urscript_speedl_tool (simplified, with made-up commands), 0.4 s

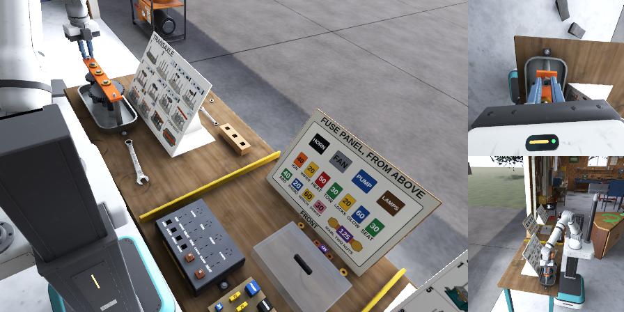R -501 603 1068, -1 100 0, 71 1 70, 16. Base. Camera 774, 9 71 70, 99 -13 0

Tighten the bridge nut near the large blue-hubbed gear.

speedl(in_tool([0.000, 0.000, 0.001, -0.02, 0.01, 0.77]), a=5)
rq_move(181)
set_base([0.000, 0.000, 0.000])
